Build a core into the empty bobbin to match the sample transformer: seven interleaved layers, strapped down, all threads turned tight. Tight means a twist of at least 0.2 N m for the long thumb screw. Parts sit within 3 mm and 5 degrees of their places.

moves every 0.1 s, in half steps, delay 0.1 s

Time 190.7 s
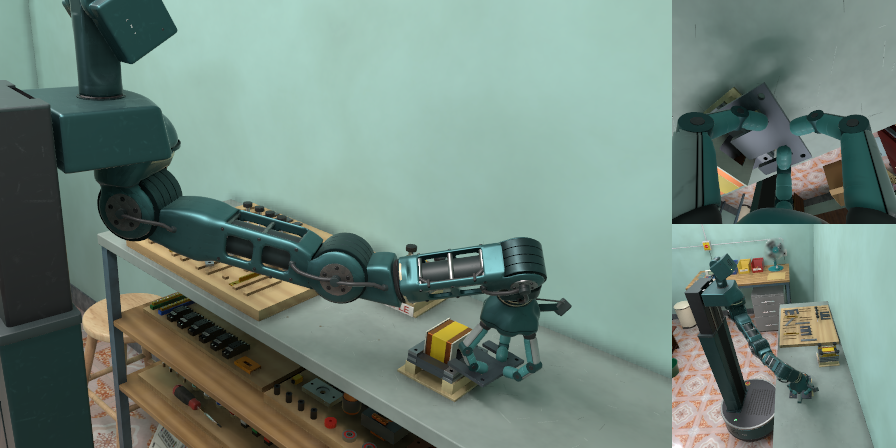C521 R571651480498600502467502405033t500471637i514508637m474515637e503604477

R499510513494488497500i487495493m521481481
R496510516496488499500i487495492m521481481
R493506513499492499500i487496492m521481481
R490504510500496500500i487496492m521481481
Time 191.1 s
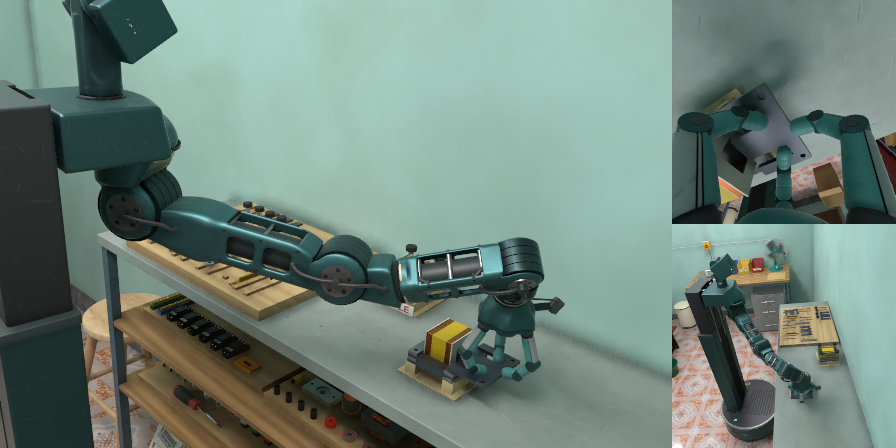C521 R571653482500600499475499403033t500471637i514508637m474515637e503606479

R489500509500498500500i487496493m521481481
R492498506i487496493m521481481
R496498504i487496493m521481481
R497498503i487496493m521481481
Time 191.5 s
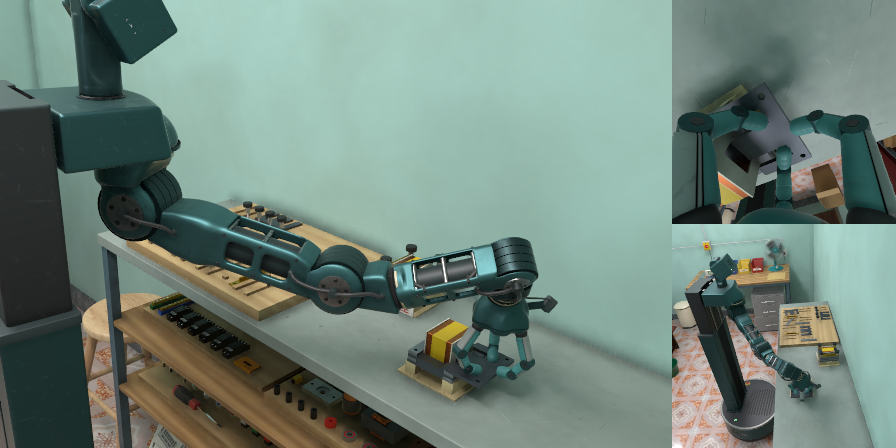C521 R569653484500600498477498403033t500471637i514508637m474515637e502611480

Ri487496493m521481481
Ri487496493m521481481
Ri487496493m521481481
Ri487496493m521481481
R497498503i487496493m521481481
R495498506i487496493m521481481
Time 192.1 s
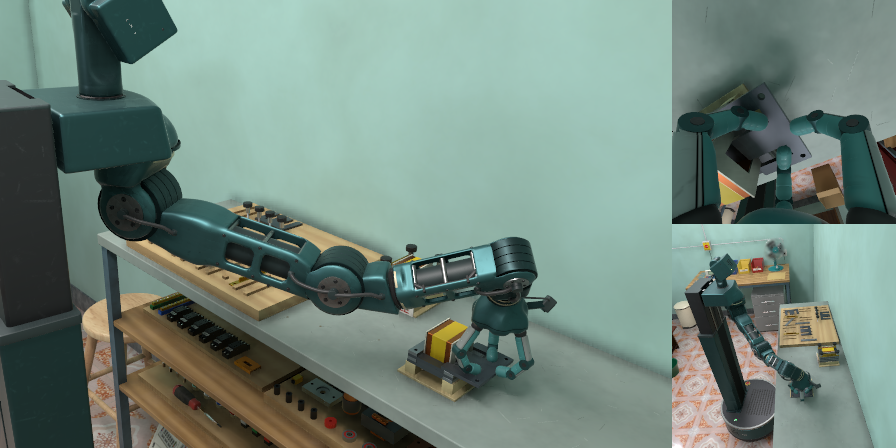C521 R569653484500600498477498403033t500471637i514508637m474515637e502611481

R488498510i487496493m521481481
R485498513i487496493m521481481
R484498515i487496493m521481481
R485498513i487496493m521481481
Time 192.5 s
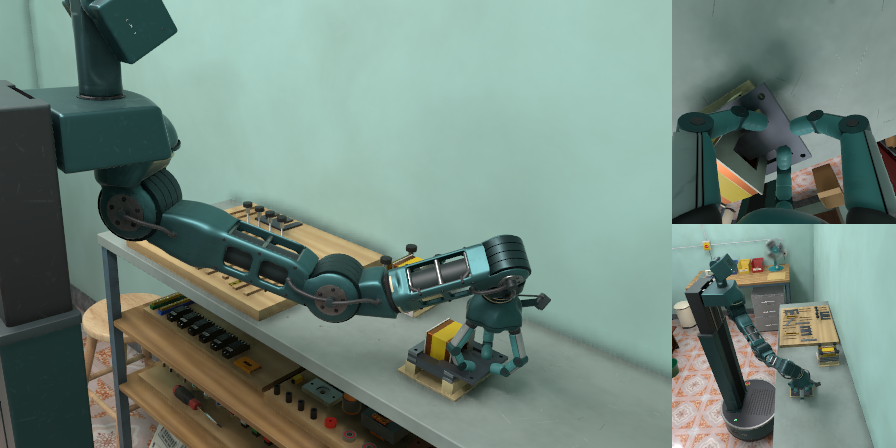C521 R567653486500600498477498403033t500471637i514508637m474515637e501615482

R489498509i487496493m521481481
R495498506i487496493m521481481
R497498503i487496493m521481481
Ri487496493m521481481
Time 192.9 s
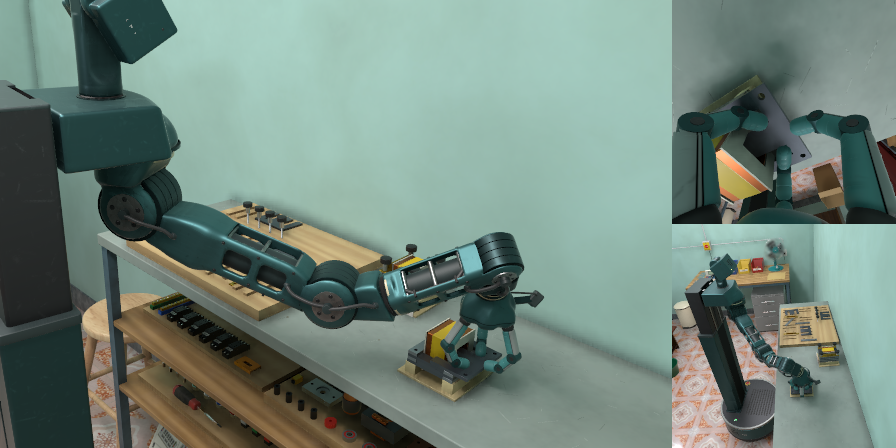C521 R565653488500600498477498403033t500471637i514508637m474515637e500619483

Ri487496493m521480481
Ri487496493m521480481
R497500500t500514492i491498496m516488489
Rt500504498i498499499m504496498
Rt500499501i501500500m499500500
hold
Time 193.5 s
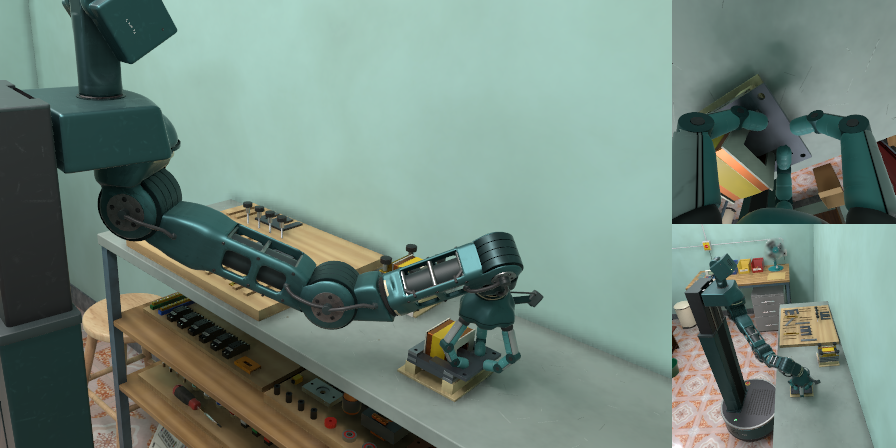C521 R565653488500600498477499403033t500471637i514508637m474515638e500619483

R500502500
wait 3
R500500500
R500498500t500500499i501500500
R501494499
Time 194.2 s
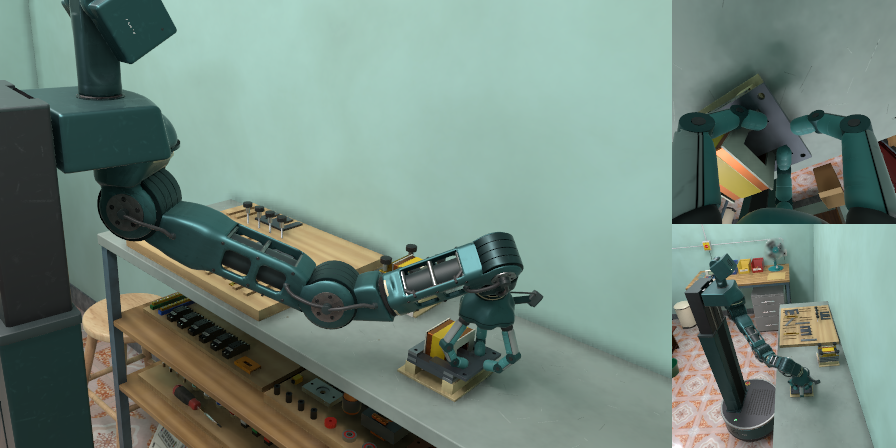C521 R565653488500600499477499403035t500470638i515509637m474515638e500619483

R505488494
R510486490
R521488481503500500500t500500501
R527496474t500499501i505503500
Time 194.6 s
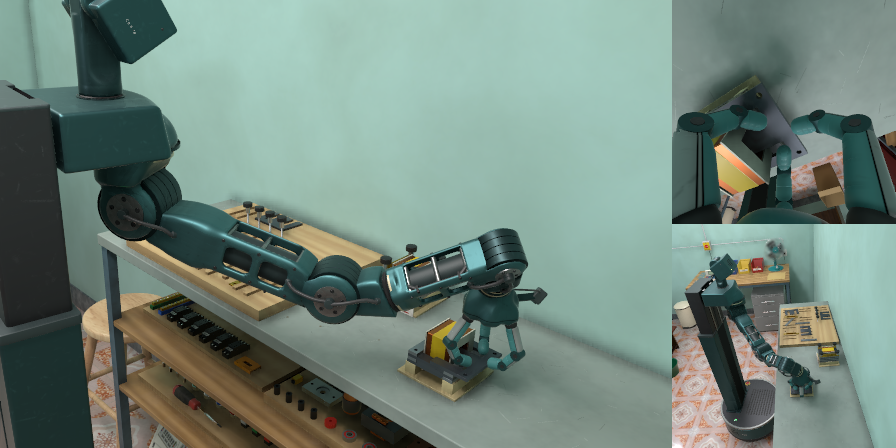C521 R566651487500600499477499403035t500470637i516509637m473515638e501616482

R529502472t500499499i509505499m501499499
R526510475501502499500t500500498i509505499
R516514485t500502499
R505516494
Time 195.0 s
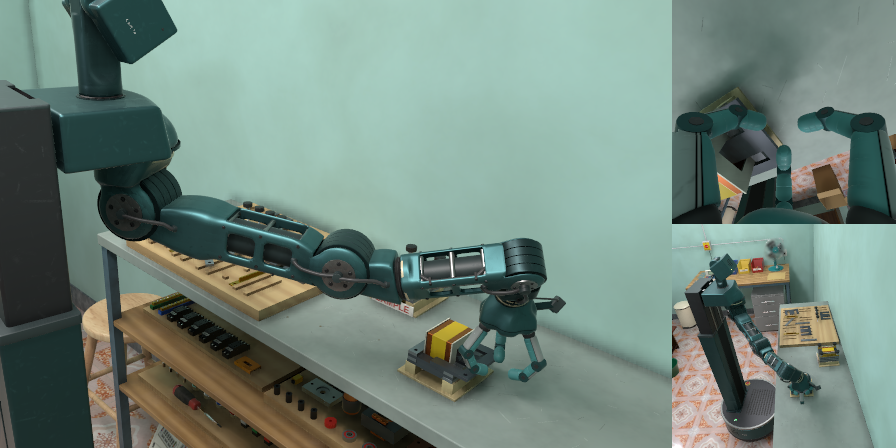C521 R572652481500600501476500403041t500470636i523514636m474515637e504603479

R496512504
R489508512
R481504520
R475502524t500499500
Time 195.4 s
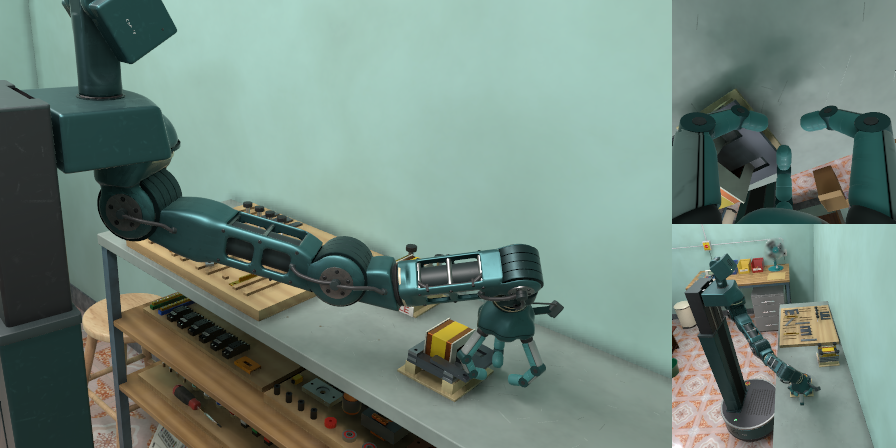C521 R571654482500600500476501403041t500472636i525515636m475515636e503607479

R477500522
R481502518
R488504513
R492508509t500499501
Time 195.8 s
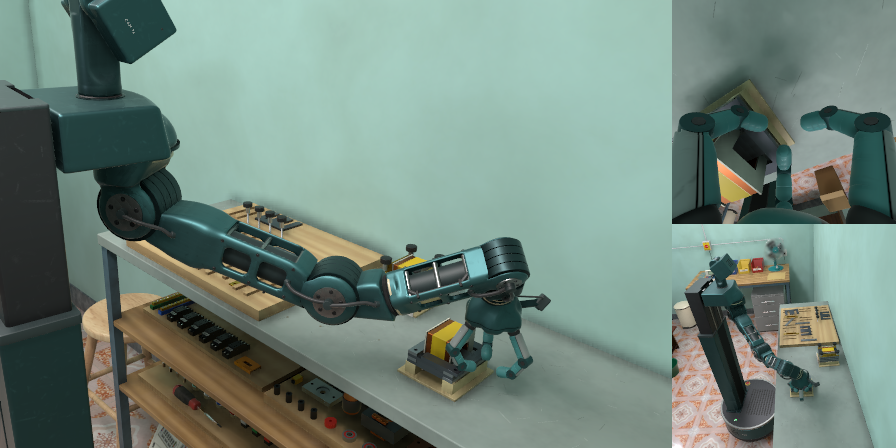C521 R567654486501600501476501403040t500471636i525515636m476514635e501616481

hold
Rm498501502
hold
Rt500499502
hold
Rm497502503
hold
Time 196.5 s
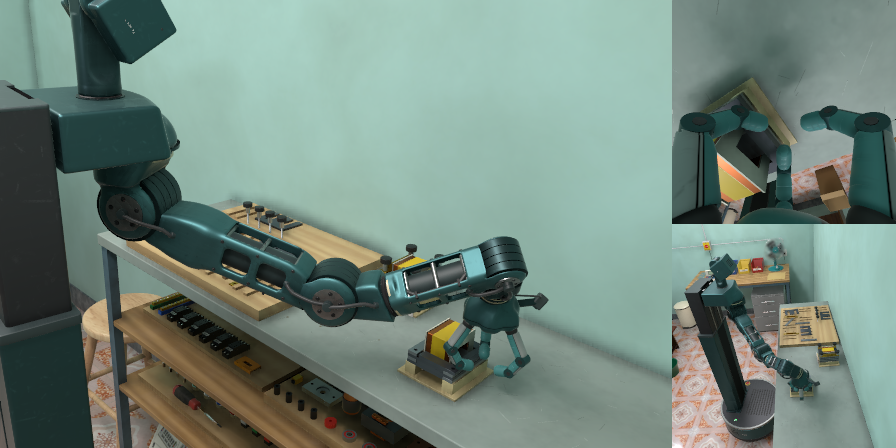C521 R566653486501600501476501403040t500472636i525515636m476514636e500617481

hold
R500510500t500498501
R503510497
R505510494
R508508494m497502502
Rt500498501
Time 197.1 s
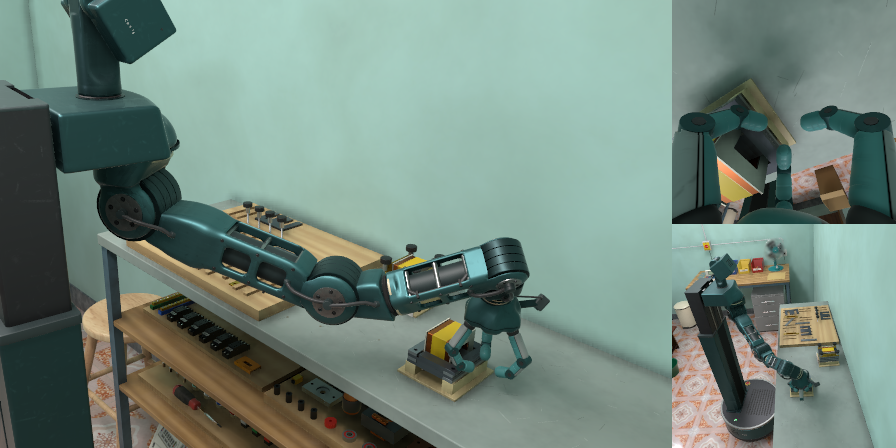C521 R567654486500600501476501403041t500471637i525515636m475514637e501616481

R500504500t500499501
R496504504
R492504509m499500500
R492504509t500503499i497499499
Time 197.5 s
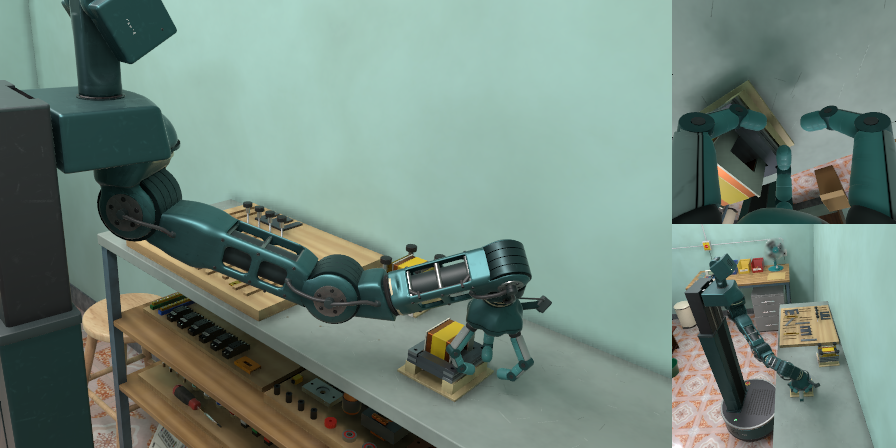C521 R567654486500600501476501403043t500470637i525515636m473515638e501616481

R495504506t500506497i494497497m504498498
Rt500507496i492496496m506496495
Rt500503498i496498498m504498497
Rt500499501i500500501m501499499
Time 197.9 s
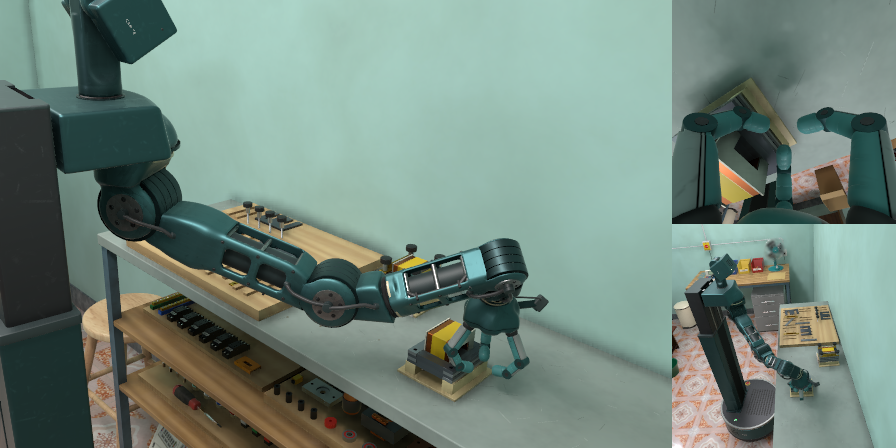C521 R566654486500600501476501403034t500475635i520512634m476514636e500617481

Rt500494503i506504504m496502503
Rt500493503
Rt500494503i505503502
R503500500t500496502i502501500m497502502
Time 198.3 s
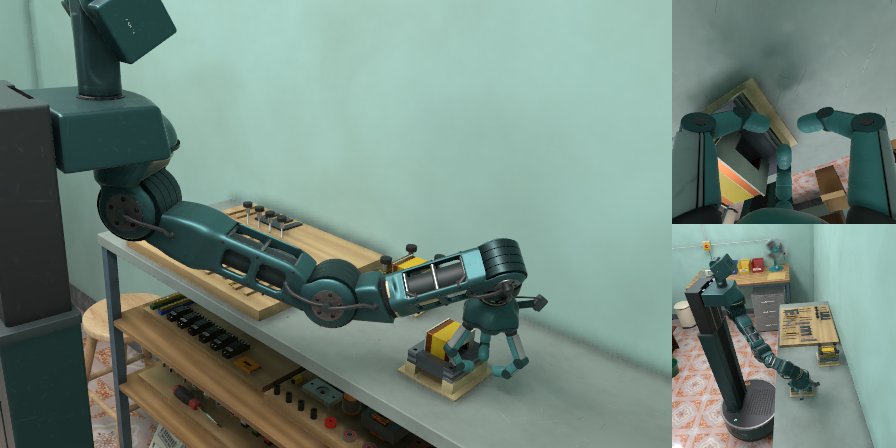C521 R566654486500600501476501403037t500472636i523513636m477513635e500618481

R504498498
R505492494
R508484491
R507480493t500501499m501500499
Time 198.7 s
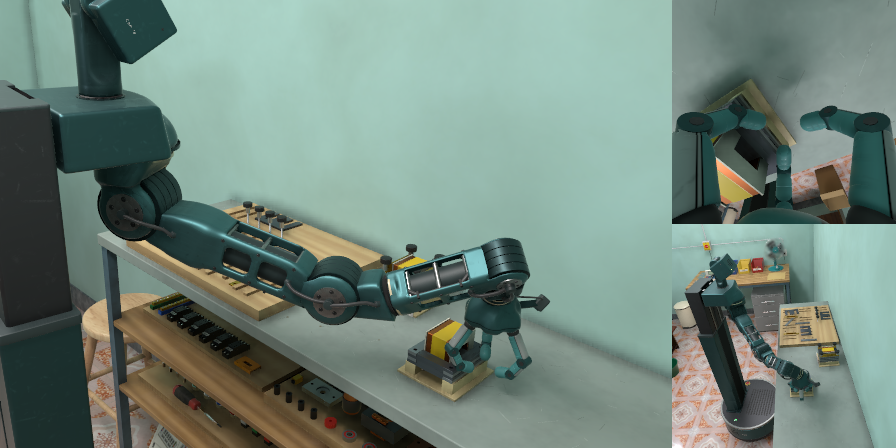C521 R567654486500600501476501403043t500469638i525514636m474515637e501616481

R504484496t500502499
R503492497
hold
R500498500
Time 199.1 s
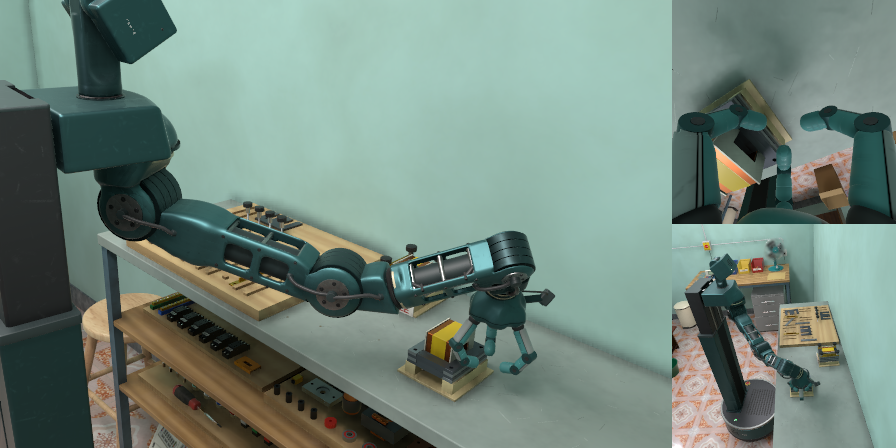C521 R568651485500600501476501403042t500470637i525514636m475515636e502612480

hold
hold
R500496500e501492501
R500486500e500482500
R500474500e500474500
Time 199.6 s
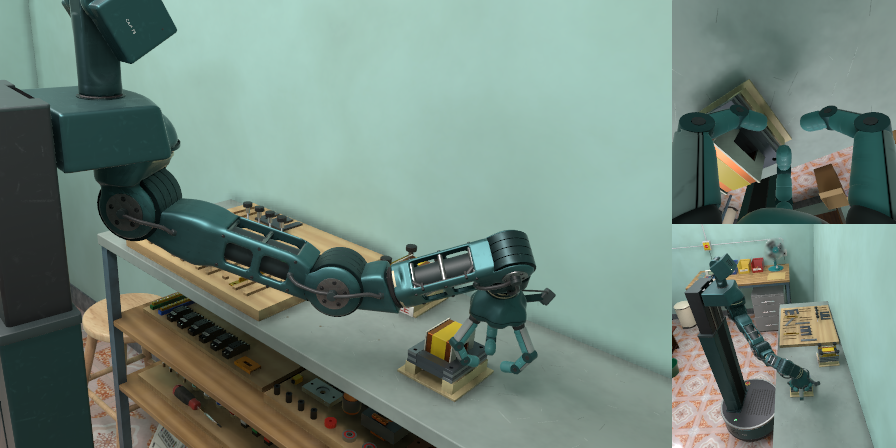C521 R568650485500600501476500403041t500470637i525514636m475515636e502611480

R499466501e501466501
R500456500e501456501
R500448500e501450501
R500442500e503448500
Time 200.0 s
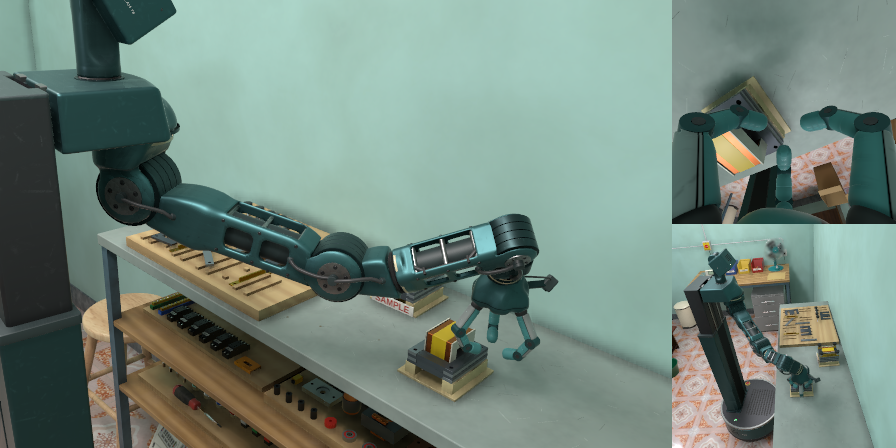C521 R568643485500600500476500403041t500470637i525514636m475515636e502604480

R500446500e501452501
R499458501e500458500
R499458501e500456500
R500456500e500454500
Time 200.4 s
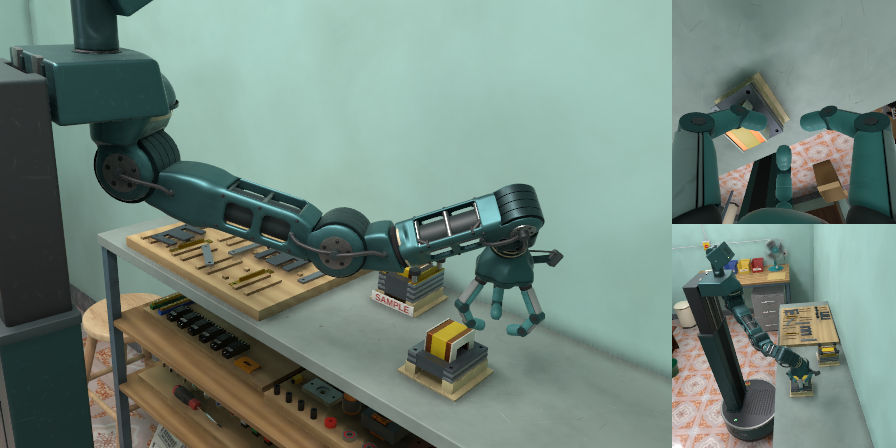C521 R568632485500600500476500403041t500470637i525514636m475515636e502594480

R500454500e500454500
R500456500e500454500
R500456500e500454500
R500452500e500452500
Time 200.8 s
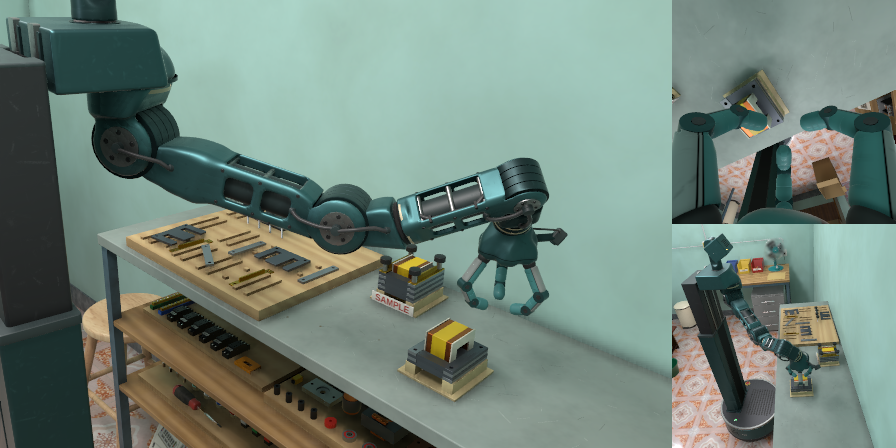C521 R568622485500600501476501403041t500470637i525514636m475515636e502584480

R500454500e500454500
R500454500e500454500
R499454501e500454500
R500454500e500454500
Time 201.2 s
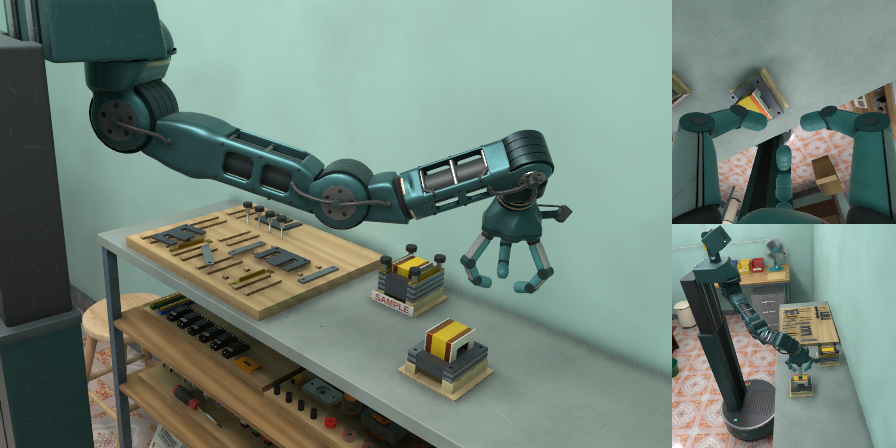C521 R568612485500600500476501403041t500470637i525514636m475515636e502574480

R500458500e500456500
R500456500e500456500
R500456500e500456500
R500460500e500458500
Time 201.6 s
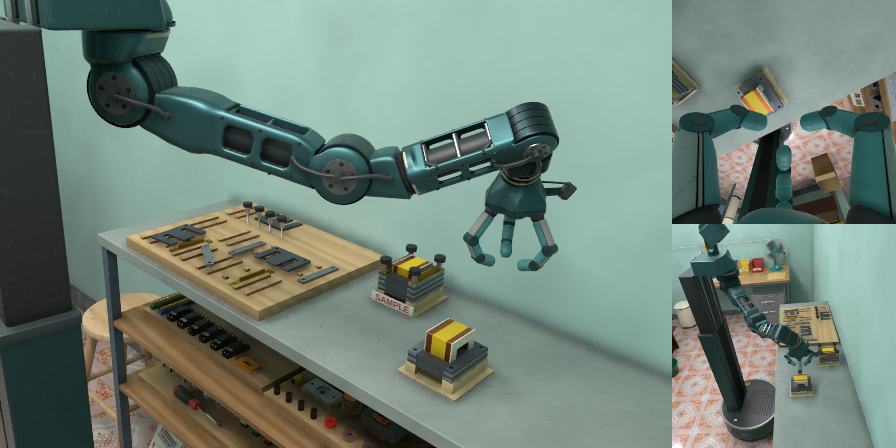C521 R568602485500600500476501403041t500470637i525514636m475515636e502564480

R499468501e499464501
R497480500e499478501
R500492500
hold
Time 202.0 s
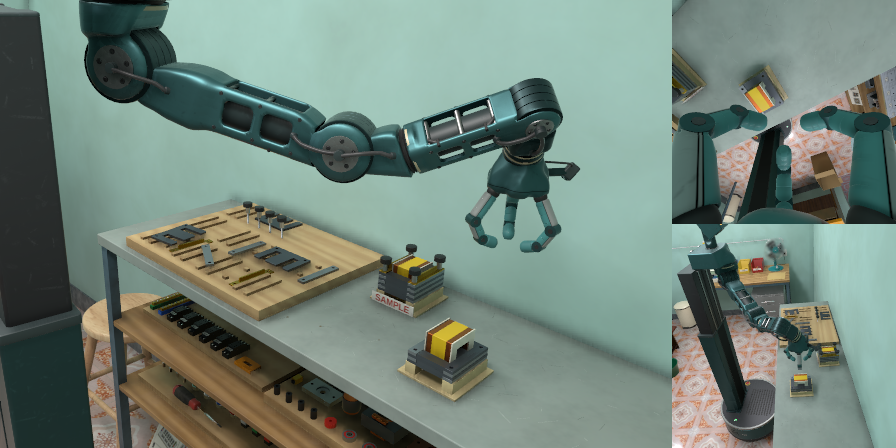C521 R568596485500600500476501403041t500470637i525514636m475515636e502557480

hold
hold
hold
R493500507
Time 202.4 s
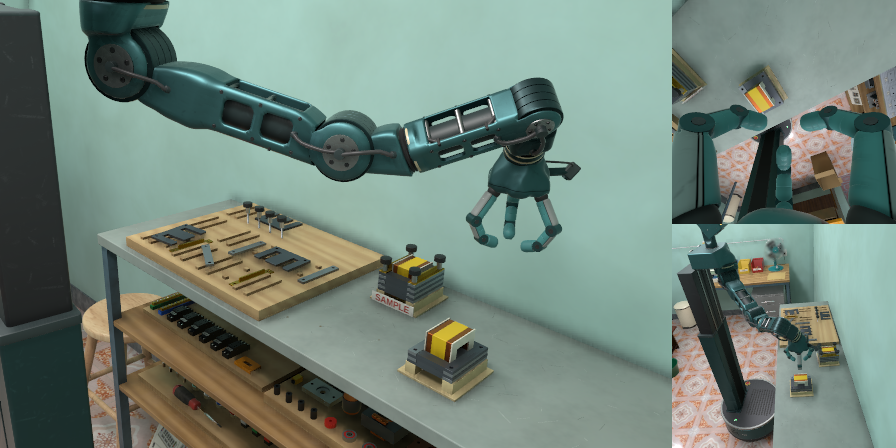C521 R568596485500600500476501403041t500470637i525514636m475515636e502557480

R485506516499500499500t500504498i495497498m505497498
R473516535498502496500t500503500i498499500m502499500
R459524552500506494500t500504499i495497498m505497498
R442532569500506494500t500508496i489494494m510494494
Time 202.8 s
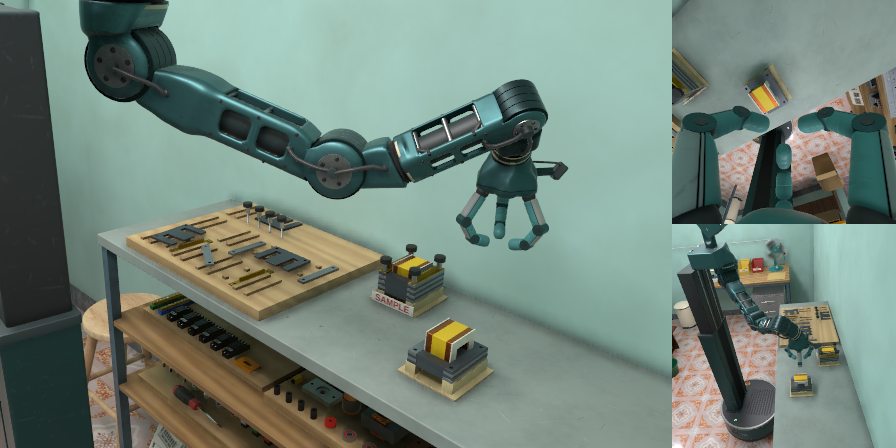C521 R564598490502600500475500403035t500473636i522513636m477513636e500564483

R432536579500504494500t500500499i498499500m501499500
R427538585501502496500t500498502i504502503m497502503
R427538588503500494500i507504504
R424538588503496497500
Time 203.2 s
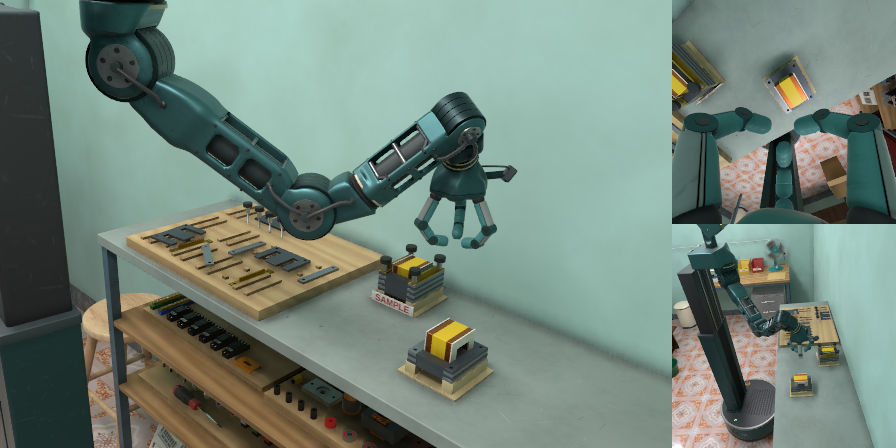C521 R550606507507600500472502404031t500475636i520512636m480512635e489585492

R424536588501492499500
R425534586501488499500
R424534588503484500500
R422534586501478501500
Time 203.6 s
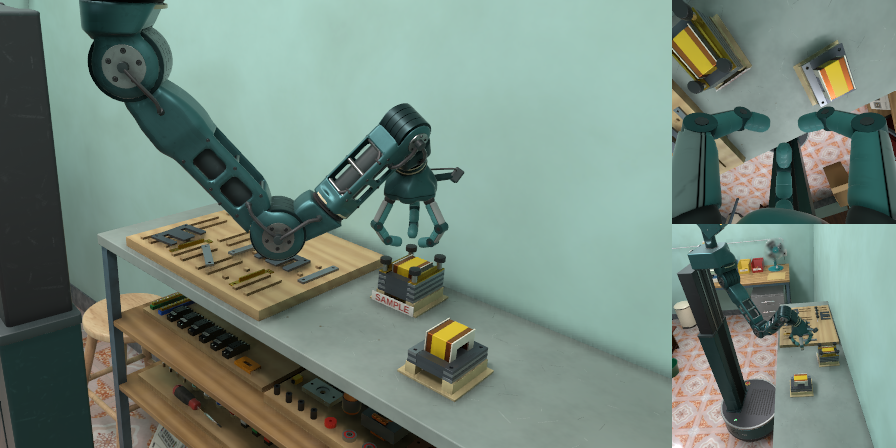C521 R533613525510600501479504402035t500474637i523513636m478513637e476599501

R422534586500474503500
R422534586500470503500
R422532586500468503500
R421532585500466503500
